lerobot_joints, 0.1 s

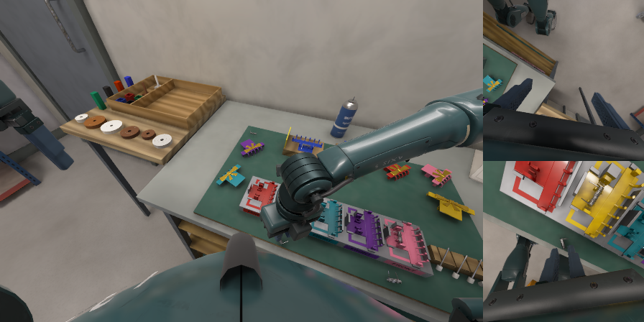R joints 101 31 -115 134 -96 70 82, 283 -97 887, 0 0 -100, 34 -94 1, 17. L joints 3 113 18 123 121 -94 38, 310 343 1105, 0 0 -100, 0 100 0, 110. Torso joints 381. Base. Head 0 46. Camera 110 0 1310, 70 0 -72, 0 -100 0
{"right_j1.pos": 101.1, "right_j2.pos": 31.4, "right_j3.pos": -114.7, "right_j4.pos": 134.1, "right_j5.pos": -96.5, "right_j6.pos": 70.2, "right_j7.pos": 82.0, "right_grip.pos": 16, "left_j1.pos": 2.8, "left_j2.pos": 113.1, "left_j3.pos": 18.4, "left_j4.pos": 123.5, "left_j5.pos": 120.9, "left_j6.pos": -93.7, "left_j7.pos": 37.8, "left_grip.pos": 100, "t1.pos": 380.7, "forward.pos": 0.0, "left.pos": 0.0, "turn_left.pos": 0.0, "pan.pos": -0.1, "tilt.pos": 45.8}

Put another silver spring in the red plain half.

{"right_j1.pos": 100.1, "right_j2.pos": 31.6, "right_j3.pos": -115.4, "right_j4.pos": 134.2, "right_j5.pos": -98.2, "right_j6.pos": 69.5, "right_j7.pos": 82.0, "right_grip.pos": 16, "left_j1.pos": 2.8, "left_j2.pos": 113.0, "left_j3.pos": 18.3, "left_j4.pos": 123.6, "left_j5.pos": 120.7, "left_j6.pos": -93.6, "left_j7.pos": 37.8, "left_grip.pos": 100, "t1.pos": 381.4, "forward.pos": -0.1, "left.pos": -0.1, "turn_left.pos": 0.0, "pan.pos": 0.0, "tilt.pos": 45.8}
